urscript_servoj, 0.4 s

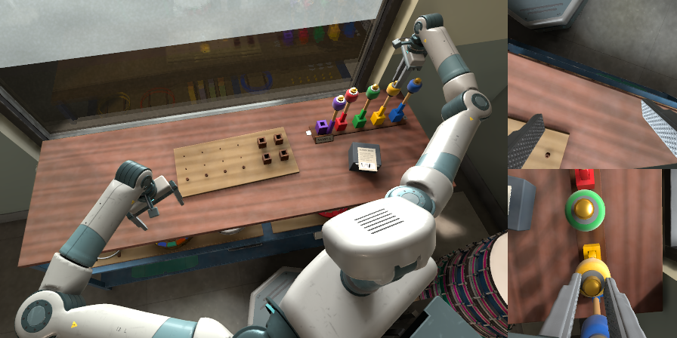R joints 72 81 -58 58 -100 101 -73, 453 -831 270, 0 0 -100, 75 -67 0, 31. L joints 90 46 -86 110 -88 94 -116, 570 234 253, 0 0 -100, 0 100 0, 128. Torso joints 750. Base. Camera 99 210 1176, 39 -30 -87, -62 -78 -1
servoj([1.2569, 1.4188, -1.0071, 1.0108, -1.7509, 1.7573, -1.2815]) # right
rq_move(194) # right
servoj([1.5774, 0.7997, -1.5035, 1.9231, -1.5429, 1.6367, -2.0170]) # left
rq_move(0) # left
set_torso([0.750])
set_base([0.000, 0.000, 0.0000])

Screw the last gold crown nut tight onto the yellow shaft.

servoj([1.2575, 1.4214, -1.0088, 1.0144, -1.7467, 1.7555, -2.3576]) # right
set_base([0.000, 0.000, 0.0002])
